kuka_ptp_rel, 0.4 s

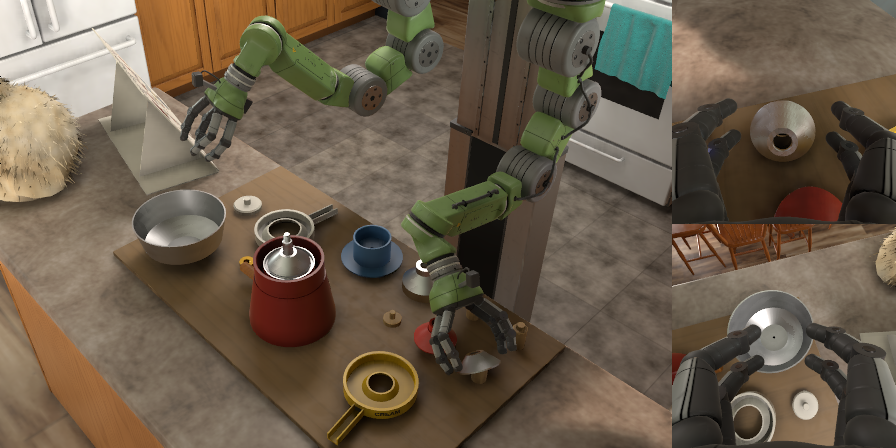R joints 7 -18 76 77 135 117 -123, 585 -285 250, 62 -18 -76, -27 -96 1, 45, tips 18 -30 146, 18 31 147, -18 31 146, -18 -30 147. L joints -2 -27 50 79 98 100 -49, 482 380 68, 27 77 -58, 95 -31 3, 95, tips 18 55 147, 18 -56 147, -18 -56 147, -18 56 147. Torso joints 796. Base. Camera 1249 840 1057, -53 -57 -63, -72 69 -1

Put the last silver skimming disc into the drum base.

R: GRIP(44.6)
L: PTP_REL {A1 1.23, A2 0.94, A3 -1.20, A4 -0.94, A5 1.22, A6 -2.26, A7 1.18}
L: GRIP(95.1)
